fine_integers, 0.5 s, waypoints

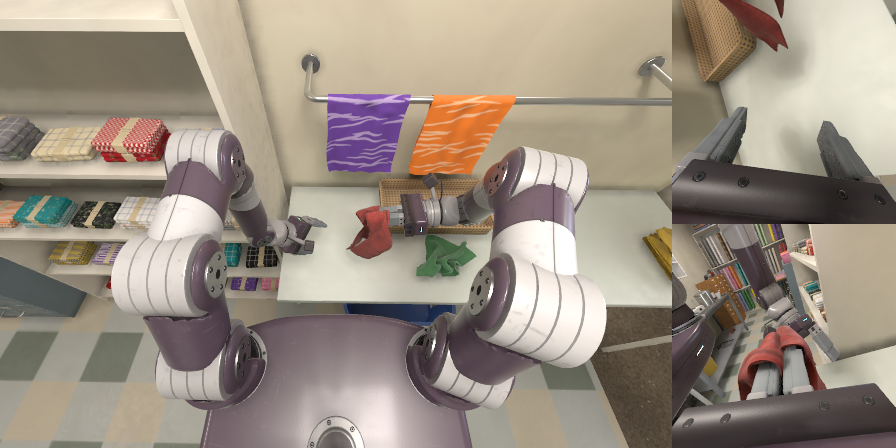R 375 -85 340, 0 99 -15, 99 -2 -15, 7. L 424 66 159, 36 -52 -77, -63 47 -61, 83. Base. Head 0 57. Camera 12 0 881, 54 0 -84, 0 -100 0
37529,-8501,34008,-13958,-11984,-10273,735,42431,6583,15911,-11869,25952,-10062,8332,0,0,0,17,10014

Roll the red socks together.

37543,-8496,34010,-13953,-11986,-10267,512,37134,3266,17359,-17941,26585,-13427,8332,5,5,-1,13,10012
